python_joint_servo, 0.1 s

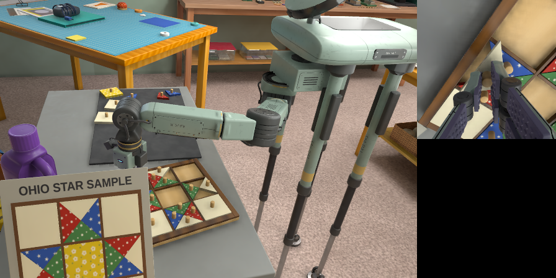R joints -62 104 89 75 76 95 29, 776 241 87, 0 -1 -100, -67 -74 1, 10. Torso joints 572. Base. Camera 798 1024 750, -25 -81 -53, -96 25 7
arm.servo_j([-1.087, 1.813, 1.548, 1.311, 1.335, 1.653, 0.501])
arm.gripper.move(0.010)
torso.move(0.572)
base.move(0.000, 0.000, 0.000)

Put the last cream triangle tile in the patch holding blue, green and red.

arm.servo_j([-1.085, 1.811, 1.556, 1.283, 1.342, 1.653, 0.510])
arm.gripper.move(0.000)
